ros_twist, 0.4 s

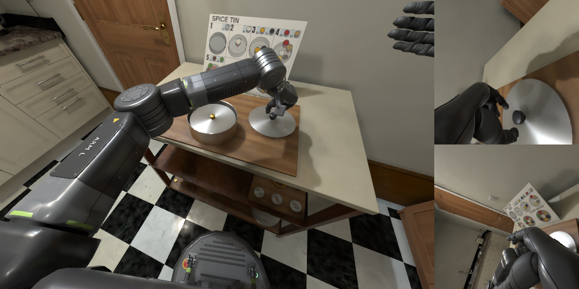R 444 -278 380, -8 99 11, 96 10 -27, 96, tips 15 -12 123, 21 106 124, 4 106 125, -13 107 122, -28 104 102. L 597 -150 70, 36 10 -93, -27 96 0, 23, tips 15 -20 125, 15 -73 125, 6 -43 74, -10 -40 66, -21 -39 59. Camera 140 7 429, 60 9 -79, 12 -99 -2

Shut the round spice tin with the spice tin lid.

right_twist: {linear: {x: 0.000, y: 0.000, z: 0.000}, angular: {x: 0.00, y: 0.00, z: 0.00}}
right_gripper: {position: 0.096}
right_thumb: {thumb_x: 0.000, thumb_y: 0.000, thumb_z: 0.000}
right_index: {index_x: 0.000, index_y: 0.000, index_z: 0.000}
right_middle: {middle_x: 0.000, middle_y: 0.000, middle_z: 0.000}
right_ring: {ring_x: 0.000, ring_y: 0.000, ring_z: 0.000}
right_little: {little_x: 0.000, little_y: 0.000, little_z: 0.000}
left_twist: {linear: {x: 0.000, y: 0.001, z: -0.046}, angular: {x: 0.00, y: 0.00, z: 0.00}}
left_gripper: {position: 0.018}
left_thumb: {thumb_x: -0.001, thumb_y: -0.011, thumb_z: -0.003}
left_index: {index_x: 0.000, index_y: 0.007, index_z: 0.000}
left_middle: {middle_x: 0.000, middle_y: 0.000, middle_z: 0.000}
left_ring: {ring_x: 0.000, ring_y: 0.000, ring_z: 0.000}
left_little: {little_x: 0.000, little_y: 0.000, little_z: 0.000}
